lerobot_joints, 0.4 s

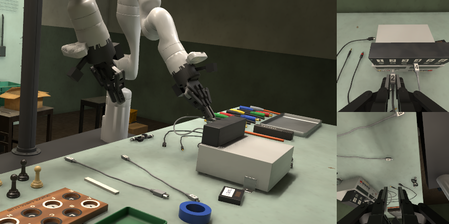R joints 17 -5 -21 129 -27 32 49, 297 -54 175, 21 43 -88, -92 40 -2, 21. L joints 58 10 24 134 -90 -16 64, 472 163 135, 66 -4 -75, -7 -100 -1, 10. Camera 853 -903 340, -42 89 -19, 89 44 11
{"right_j1.pos": 16.6, "right_j2.pos": -4.5, "right_j3.pos": -20.7, "right_j4.pos": 128.7, "right_j5.pos": -26.9, "right_j6.pos": 32.3, "right_j7.pos": 48.8, "right_grip.pos": 25, "left_j1.pos": 57.5, "left_j2.pos": 10.1, "left_j3.pos": 24.5, "left_j4.pos": 134.3, "left_j5.pos": -89.6, "left_j6.pos": -15.8, "left_j7.pos": 64.2, "left_grip.pos": 12}

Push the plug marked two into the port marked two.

{"right_j1.pos": 17.2, "right_j2.pos": -4.5, "right_j3.pos": -26.3, "right_j4.pos": 128.1, "right_j5.pos": -17.4, "right_j6.pos": 34.3, "right_j7.pos": 32.8, "right_grip.pos": 25, "left_j1.pos": 51.8, "left_j2.pos": 14.0, "left_j3.pos": 21.1, "left_j4.pos": 133.6, "left_j5.pos": -76.9, "left_j6.pos": -14.2, "left_j7.pos": 52.2, "left_grip.pos": 0}
